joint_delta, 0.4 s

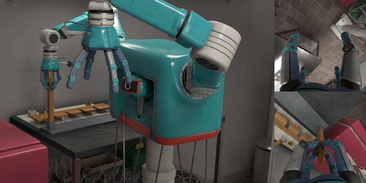R joints 71 132 -86 127 106 -71 -2, 222 -543 206, 0 0 -100, 99 16 0, 14, tips 0 -13 122, 14 0 122, 0 14 123, -14 0 122. L joints 104 80 -70 84 -69 115 -58, 436 398 436, 0 0 -100, 0 -100 0, 126, tips 0 73 123, 73 0 123, 0 -73 123, -73 0 123. Torso joints 513. Base. Camera 878 1317 656, -49 -84 -23, -87 50 3

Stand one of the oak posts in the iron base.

R500501500502499501501508t500495500i505500500m500505500r495500501 B500500500
